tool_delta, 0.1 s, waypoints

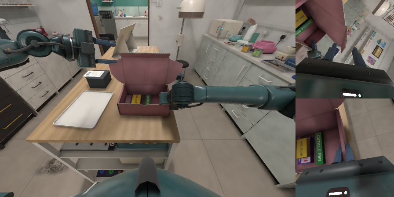R 106 356 384, 1 76 66, 100 1 -2, 9. L -137 138 425, 76 30 58, 2 -90 44, 50. Base. Head 0 41. Camera 1252, 0 66 75, 100 0 0

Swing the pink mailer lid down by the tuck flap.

R500500500500499500531 L503500495506501495500 B500500501 E499500
